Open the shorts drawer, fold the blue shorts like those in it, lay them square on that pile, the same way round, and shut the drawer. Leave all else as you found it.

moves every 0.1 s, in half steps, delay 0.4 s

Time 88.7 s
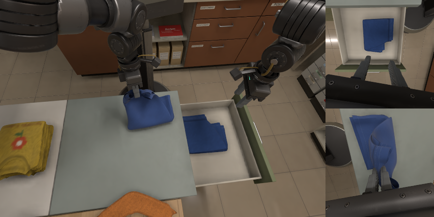C563 R477639336507597477526476407007e457536309 L570628324492600499512502599044e607541375

R494548519490500497500
R497546514492500498500
R498542508492500498500
R498536504492500498500
R499530502
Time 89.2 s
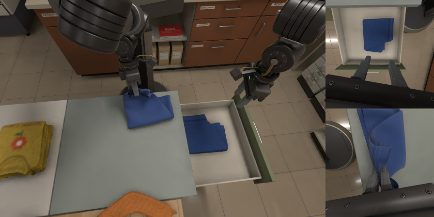C563 R475651343508595469525468409007e477549319 L570628324492600499512502599044e607541375

R499518502496500498500
hold
hold
hold
hold
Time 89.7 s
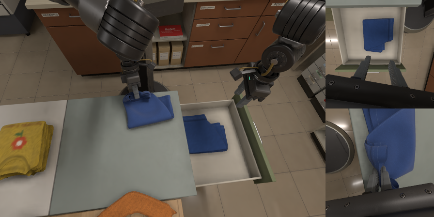C563 R475660345509593464525463411007e484559324 L570628324492600499512503599044e607541375

hold
R499500497
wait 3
R501500498500500500540
R501500498500500500540
R499498497500500500540
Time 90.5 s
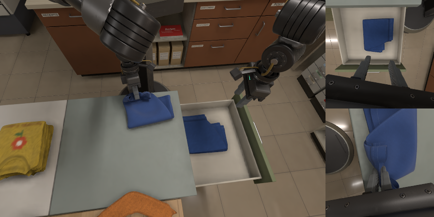C563 R475660345510593464525462411007e484559324 L570628324492600499512503599044e607541375

R499498497500500500540
R499498497500500500540
R501498498500500500527
hold
hold
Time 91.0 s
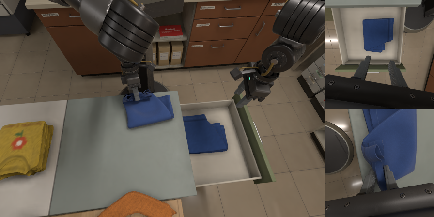C563 R475660344510593464525463411029e483559324 L570628324492600499512503599044e607541375

hold
hold
hold
hold
hold
